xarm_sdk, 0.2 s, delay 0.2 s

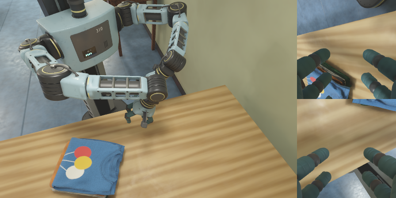R 501 -83 964, -27 -19 -94, -68 -65 33, 43, tips 19 -30 131, 19 30 131, -19 30 131, -19 -30 131. L 423 20 970, -35 -48 -80, 58 56 -59, 41, tips 18 29 131, 19 -29 131, -19 -28 131, -19 29 131. Base. Camera 779 -302 1567, -42 43 -80, 71 71 1
right.set_servo_cartesian([500.9, -83.3, 964.3, 160.8, 2.5, -47.2])
right.set_gripper_position(330)
right.move_thumb(18.6, -29.8, 131.2)
right.move_index(18.6, 29.8, 131.1)
right.move_middle(-18.6, 29.8, 131.2)
right.move_ring(-18.6, -29.8, 131.2)
left.set_servo_cartesian([423.2, 19.5, 970.0, -143.7, 4.9, 137.5])
left.set_gripper_position(313)
left.move_thumb(18.2, 28.5, 130.7)
left.move_index(18.6, -28.8, 131.1)
left.move_middle(-18.6, -28.5, 130.8)
left.move_ring(-18.6, 28.9, 130.7)
base.move(0.0, 0.0, 0.0)

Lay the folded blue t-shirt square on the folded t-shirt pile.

right.set_servo_cartesian([501.9, -87.1, 963.5, 161.0, 2.7, -47.2])
right.set_gripper_position(332)
right.move_thumb(18.6, -30.0, 131.2)
right.move_index(18.6, 30.1, 131.1)
right.move_middle(-18.6, 30.2, 131.2)
right.move_ring(-18.6, -30.4, 131.2)
left.set_servo_cartesian([424.7, 15.8, 969.4, -143.9, 4.7, 137.5])
left.set_gripper_position(311)
left.move_thumb(18.2, 27.9, 130.7)
left.move_index(18.6, -28.9, 131.1)
left.move_middle(-18.6, -28.6, 130.7)
left.move_ring(-18.6, 29.1, 130.7)
base.move(0.7, -1.7, -0.1)
